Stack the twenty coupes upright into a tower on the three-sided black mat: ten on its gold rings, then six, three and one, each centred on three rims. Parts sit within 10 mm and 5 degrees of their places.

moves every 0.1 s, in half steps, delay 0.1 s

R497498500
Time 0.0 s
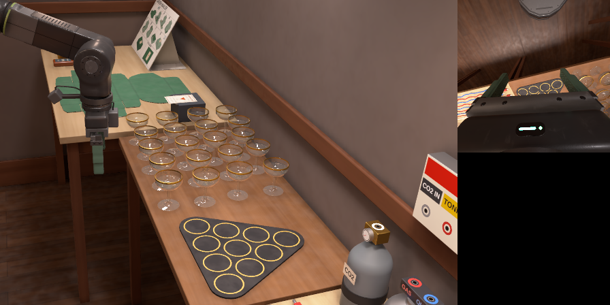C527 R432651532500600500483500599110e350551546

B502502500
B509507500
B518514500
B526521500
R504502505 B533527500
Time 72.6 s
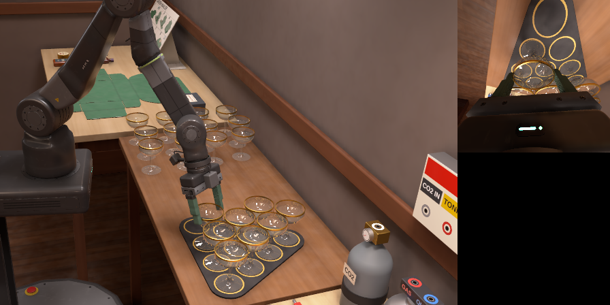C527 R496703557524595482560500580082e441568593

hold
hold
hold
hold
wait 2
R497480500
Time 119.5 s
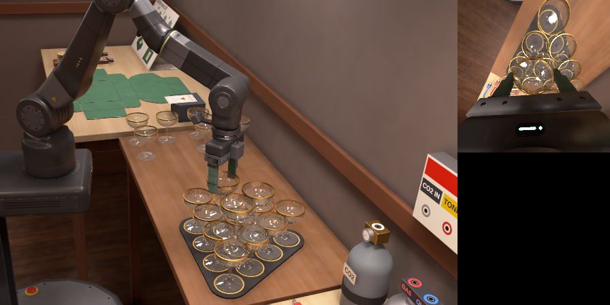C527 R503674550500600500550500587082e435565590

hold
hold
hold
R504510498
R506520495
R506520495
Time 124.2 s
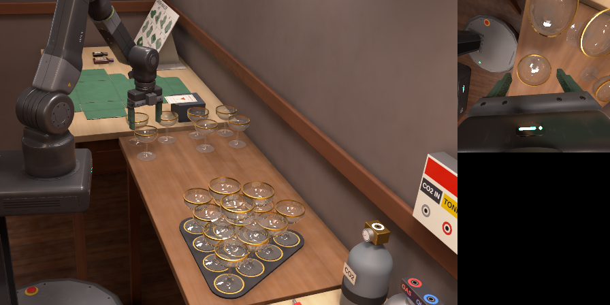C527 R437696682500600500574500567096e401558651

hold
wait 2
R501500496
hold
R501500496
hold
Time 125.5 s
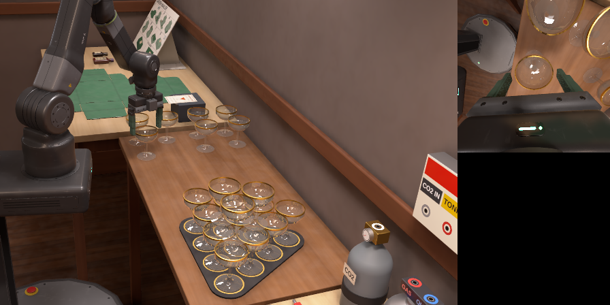C527 R438703682500600500574500567096e405561656

R500514497
R500508497500500500500
R500502500
hold
hold
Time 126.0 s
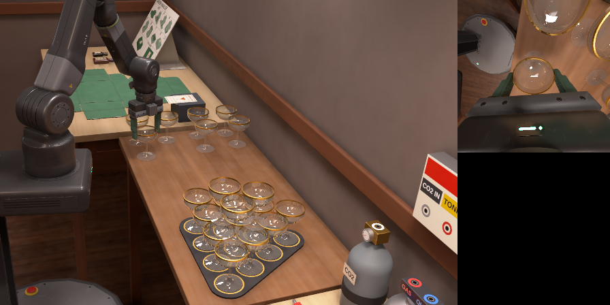C527 R438705682500600499574500567082e406563658

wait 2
R500480497
R503462492
R520450472500504500500
R539448449500508500500
R555452429500512500500
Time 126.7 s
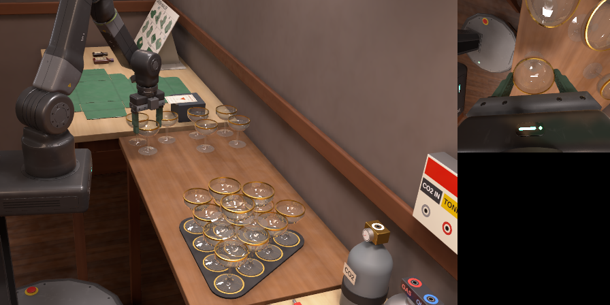C527 R442696676500600500576500565082e404557648

R563460417500516500500
R568466414500518500500
R570468412498518499500
R569470409498518499500
R571470410498518499500
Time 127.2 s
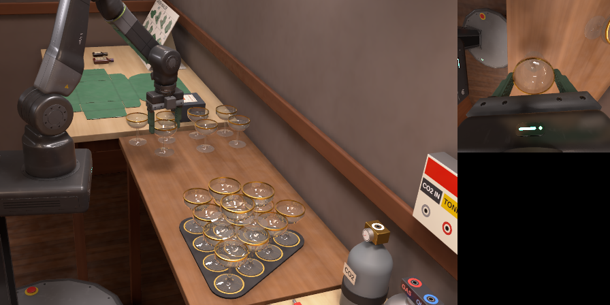C527 R460687654500600500585500552082e408554633

R571472410498518499500
R571472410498518499500
R569474409500518500500
R571474410500518500500
R571472410498518499500
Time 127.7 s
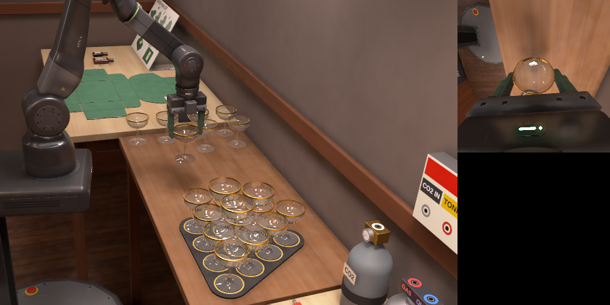C527 R478679630499600501593500537082e415554623

R571472410498518499500
R571472410498518499500
R571474410498516499500
R570474412498518499500
R568474411498518499500
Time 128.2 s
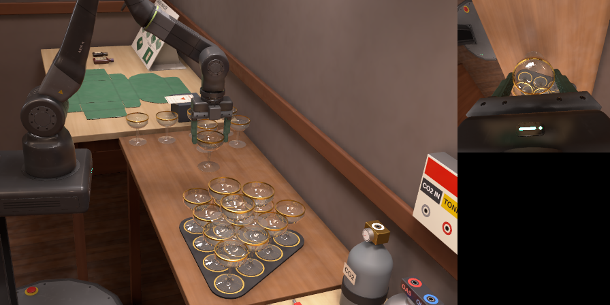C527 R497672606500600500598500521082e424557614

R566476410498518499500
R565482409501518498500
R561488406501518498500
R555496404498516499500
R542508410498516499500
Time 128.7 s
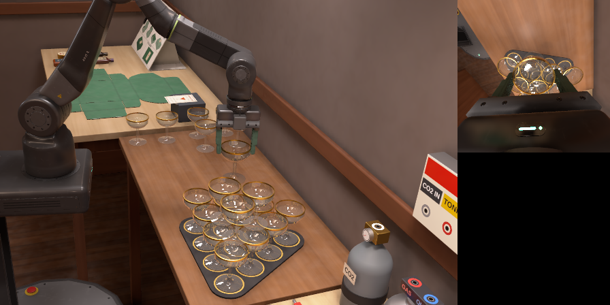C527 R516669578500600500600500504082e437564604

R528518422498514499500
R513522443500510500500
R503520465500506500500
R499510484498504499500
hold
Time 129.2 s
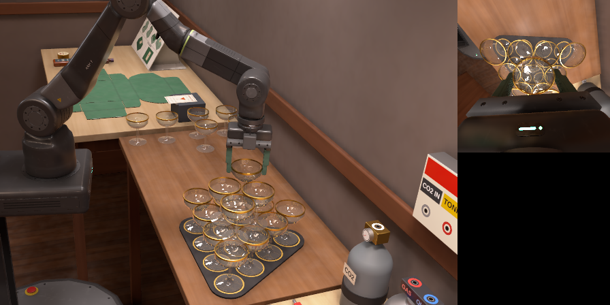C527 R519674567500600500600500496082e443570597

hold
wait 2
R498496503
R497496505
hold
R496498502
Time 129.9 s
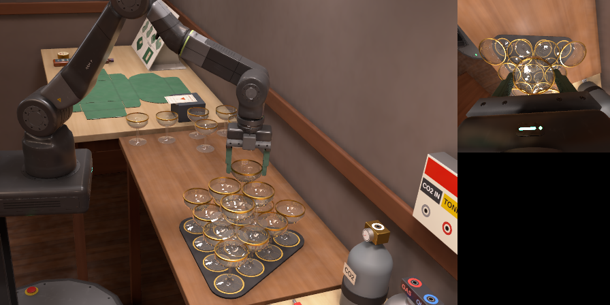C527 R518674568500600500600500496082e443569598

hold
hold
R498508496
R497520490
R497520490
R498512496500500500515
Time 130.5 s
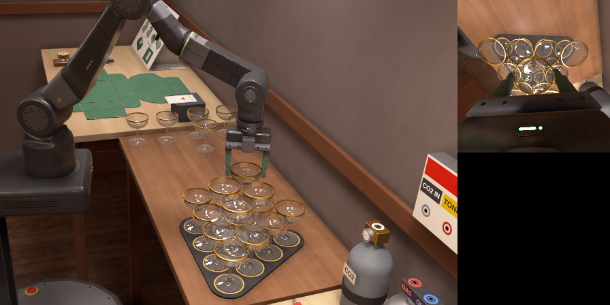C527 R518677566500600500600500496082e444571597

hold
R496500502
hold
hold
hold
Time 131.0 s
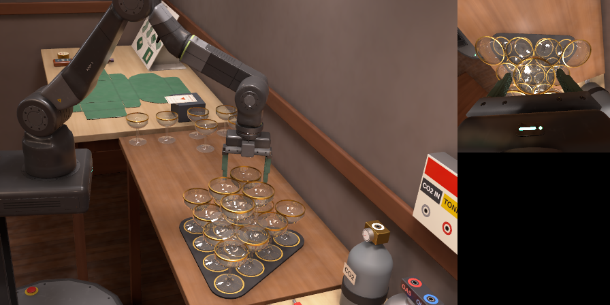C527 R518678566500600500600500496097e445571596

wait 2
R497482500
R498464503
R494454518
R489456539
R483470569500496500500
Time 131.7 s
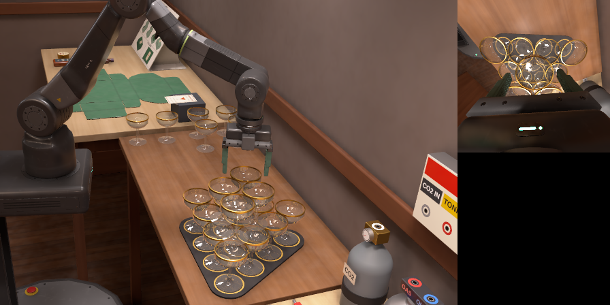C527 R517670570500600500600500496097e441567599

R480486591500492500500
R475500605500488500500
R474506606500484500500
R474510606500484500500
R475516605500484500500
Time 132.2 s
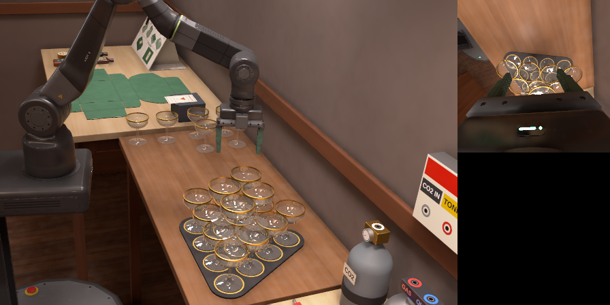C527 R512670593500600499600500506097e434562611

R475518605503484500500
R475518605503482500500
R475516605500482500500
R475518605500484500500
R475518605500484500500
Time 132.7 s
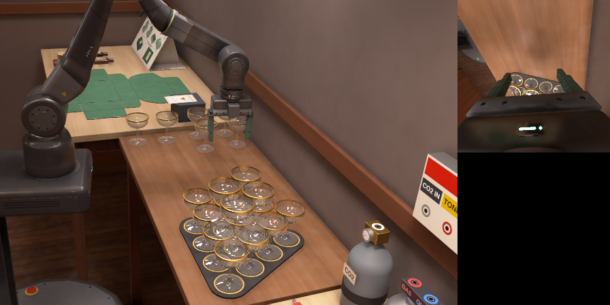C527 R506674622500600499598500522097e431561623

R475518605502482501500
R476518603502482501500
R476518603503484500500
R476518603501484498500
R473518604500484500500
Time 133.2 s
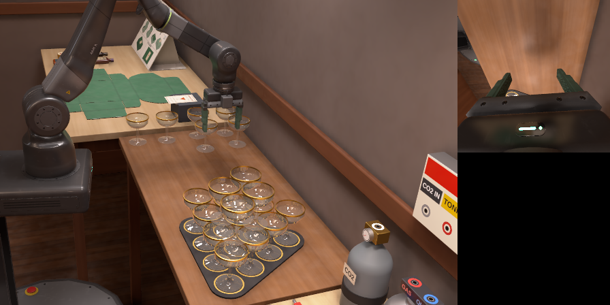C527 R500680650500600500593500537097e429563635

R475518605500482500500
R476518603502482501500
R476520603502484501500
R477520601503484500500
R476524600501484498500
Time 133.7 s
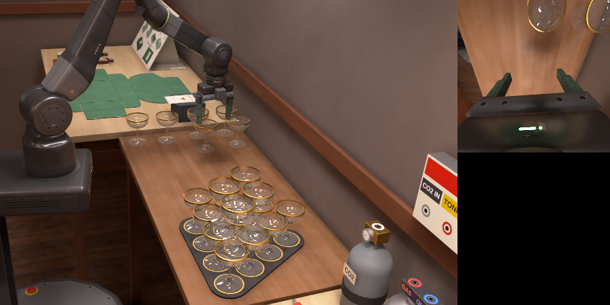C527 R494685678500600499586501551097e429569650

R477526599501484498500
R478530587500484500500
R483530569502486501500
R489528544502490501500
R494524523503494500500
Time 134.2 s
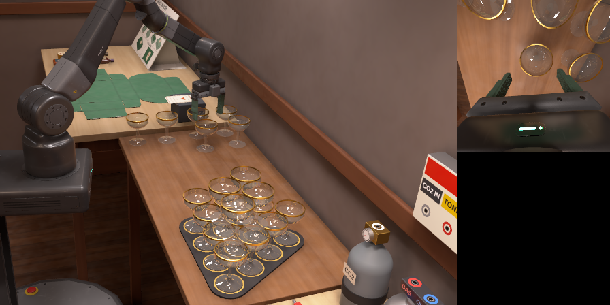C527 R489693701500600499578500562097e429576663

R497514508501496498500
R497502500
hold
hold
hold
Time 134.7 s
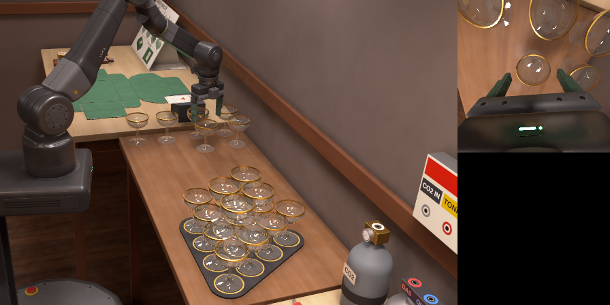C527 R489696703501600500577500564097e429577664

hold
R501498496
R500498493
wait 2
R498498499
hold
R498508499
R500530497
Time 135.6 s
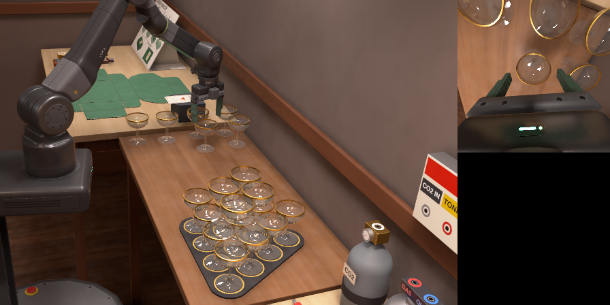C527 R489697703501600500577500564097e430577664

R498542496
R498534496
R498520499500500500480
R498510499
R498504499
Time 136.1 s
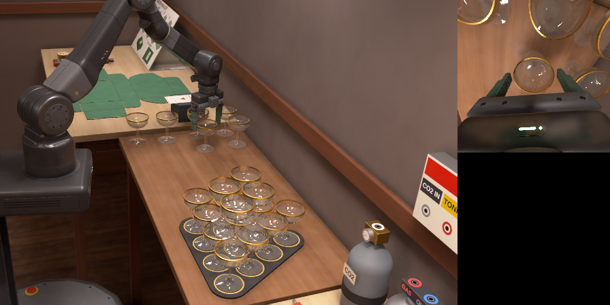C527 R489704702500600499577500564097e432581667

hold
R500498497
hold
hold
hold
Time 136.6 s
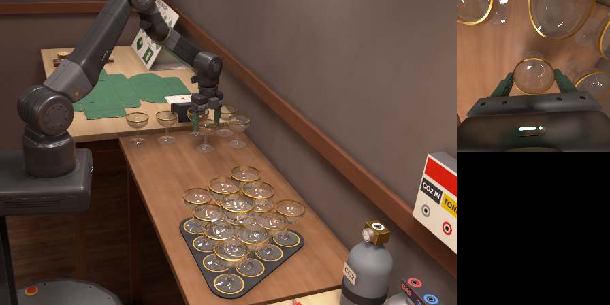C527 R489705702500600499577500564080e432581667

hold
R500480497
R501462491
R510450468502496501500
R524450441502490501500
R536452418500484500500
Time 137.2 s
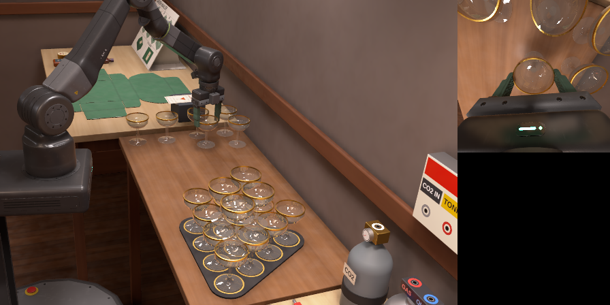C527 R491697698500600500575500566080e431576660

R541460404498478499500
R543466398500476500500
R546470398500476500500
R546472398500478500500
R546472398498478499500
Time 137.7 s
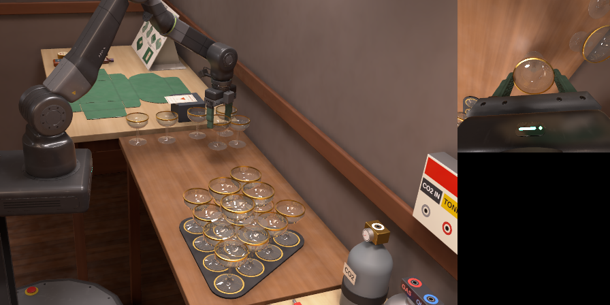C527 R502688673500600500560500580080e435571645

R544474396498476499500
R544474396500476500500
R546474398500478500500
R546474398498478499500
R546476398498476499500
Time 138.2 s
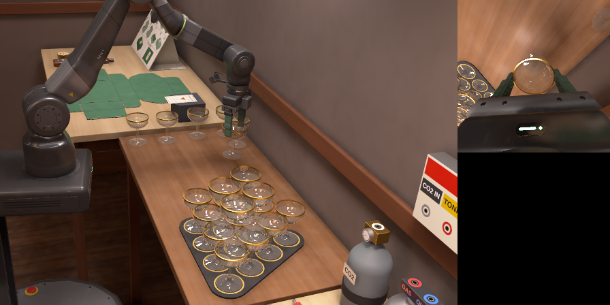C527 R515682645500600500542500591080e440569632

R546474398500476500500
R546474398500476500500
R546474398498478499500
R543476398498478499500
R544476399500476500500
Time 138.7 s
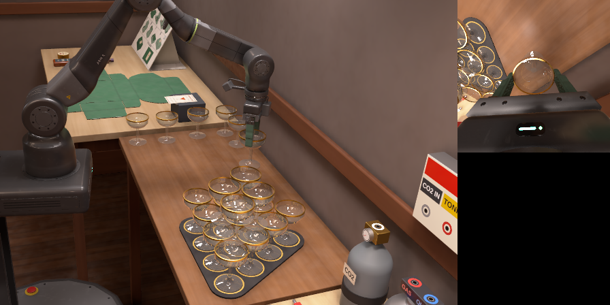C527 R527675618500600500522500598080e447572619

R546474398500476500500
R546476398498478499500
R541478397498478499500
R540480396500476500500
R535484395501476498500
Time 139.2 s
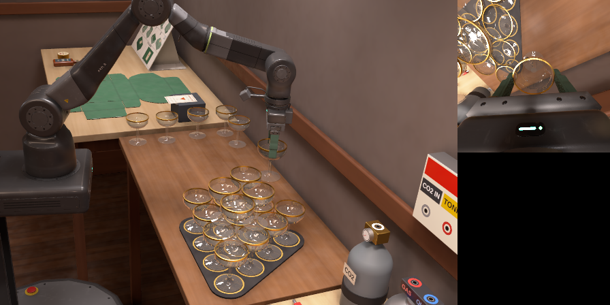C527 R539669590500600500500500600080e455579606

R528494395500478497500
R509508404498480499500
R493518419498482499500
R484522450498486499500
R480520476500490500500
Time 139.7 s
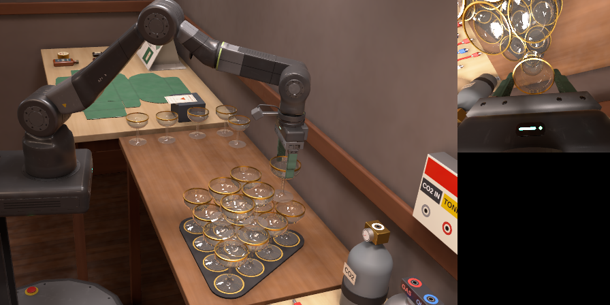C527 R542672564500600500480500598080e459585595

R486512492
hold
hold
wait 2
R498496503
R495496507
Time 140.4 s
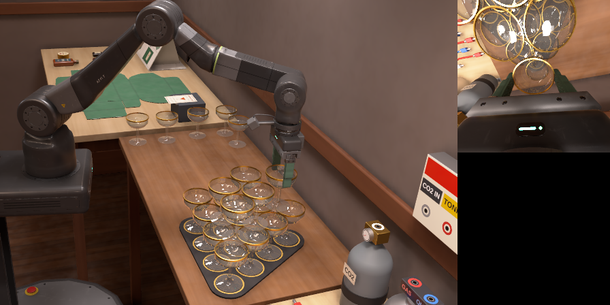C527 R541674563500600500478500597080e459585594

hold
R497498505
hold
hold
R493508500
R488518496
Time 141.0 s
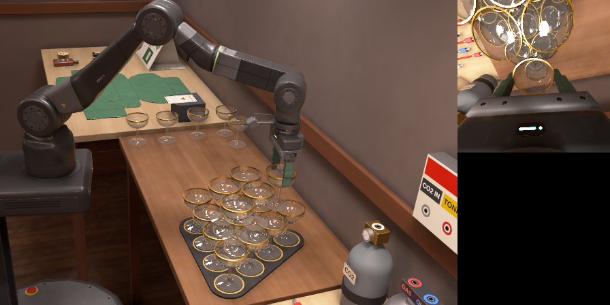C527 R541674564500600500478500597080e458584595

R490518497
R493512500500500500516
hold
hold
hold
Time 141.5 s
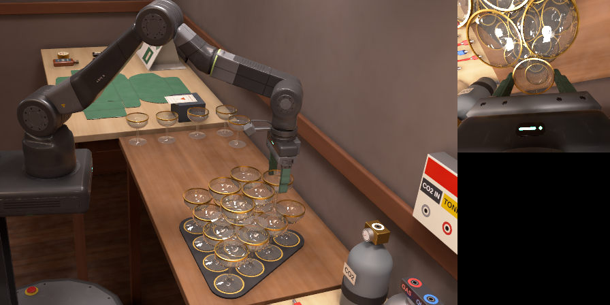C527 R539678563500600500478500597093e458584594

hold
hold
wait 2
R499480502
R498462503
R491442513
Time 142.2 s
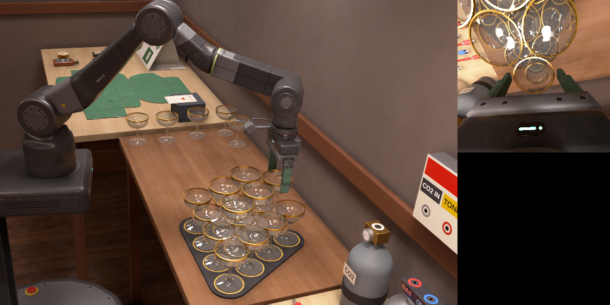C527 R539674563500600500478500597096e458583594

R480436528
R465448556500502500500
R453470580500506500500
R447490592500510500500
R443504594500512500500
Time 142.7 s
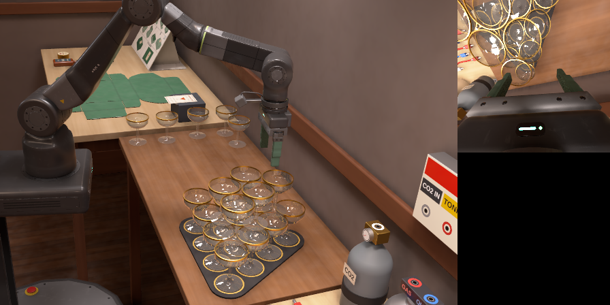C527 R529664581500600500483500599096e447572603

R442512596500514500500
R445516596500514500500
R445516596500514500500
R443516594500514500500
R443516594502514501500
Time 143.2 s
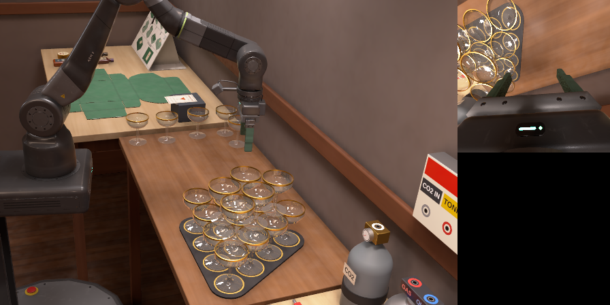C527 R516668604501600499495501600096e435563614

R445518596502514501500
R445518596502514501500
R443516594500514500500
R443516594500514500500
R443516594500514500500
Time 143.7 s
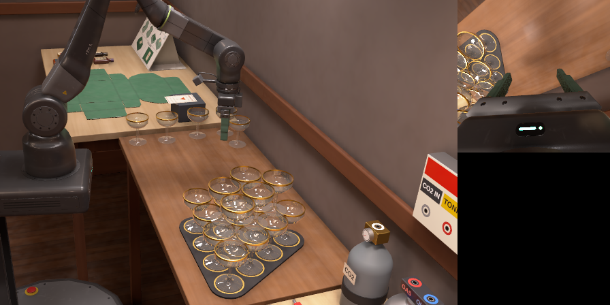C527 R500674633500600499509501600096e426559624

R444518593502514501500
R446516594502514501500
R444516593502514501500
R443516594501514498500
R443518594501514498500
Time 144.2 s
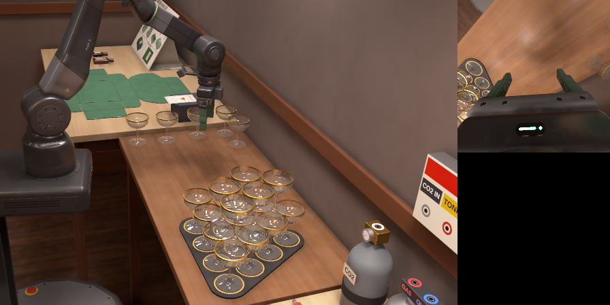C527 R487678656500600499521501598096e420559635

R444516593502514501500
R444518593502514501500
R446516594502514501500
R444516593502514501500
R444518593502514501500
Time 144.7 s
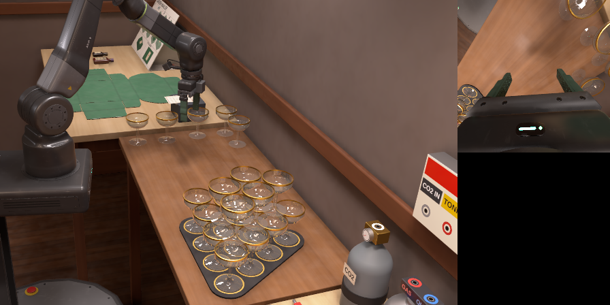C527 R471683684500600499535500594096e415560647

R444518593500514500500
R445520591500512500500
R445522591503512500500
R448526588503514500500
R452528579502514501500
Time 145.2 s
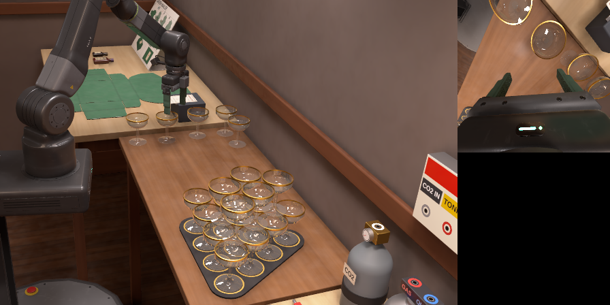C527 R458689706500600500545500589096e410565661

R461530563502512501500
R476528541502508501500
R487524522500504500500
R494514508
hold
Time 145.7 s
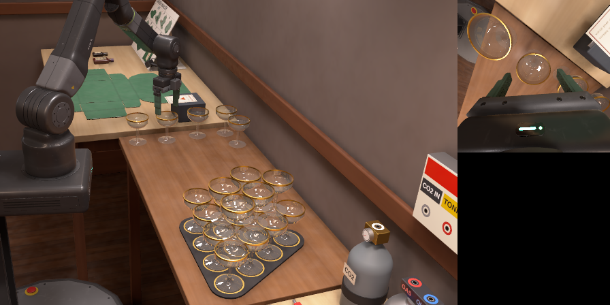C527 R452696717500600499551501586096e409571669

hold
hold
hold
R499498494
R500498493
hold
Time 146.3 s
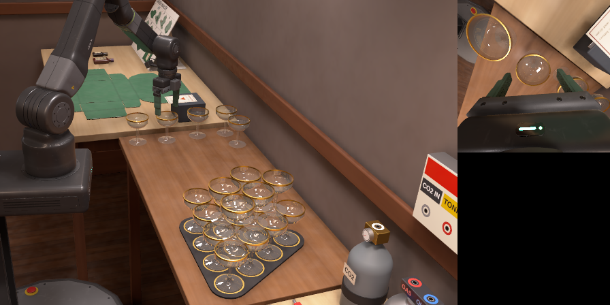C527 R452696717500600499551501586096e409570669

hold
R500522497
R500542497
R500542497
R500526497501502498481
